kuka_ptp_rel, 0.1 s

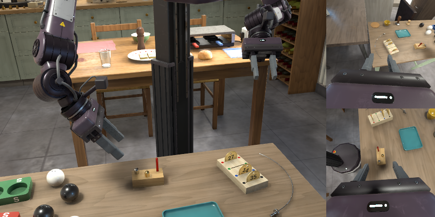R joints -4 95 -58 68 -2 55 45, 310 -603 921, 36 48 -80, 80 -60 0, 70. L joints 25 19 -68 109 -6 -50 40, 433 -160 1010, 55 -59 -59, -73 -68 0, 40. Torso joints 856. Camera 880 -962 1331, -67 60 -43, 68 73 -4

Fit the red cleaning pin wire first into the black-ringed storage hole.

R: PTP_REL {A1 0.02, A2 0.00, A3 -0.05, A4 -0.01, A5 0.06, A6 0.01, A7 0.03}
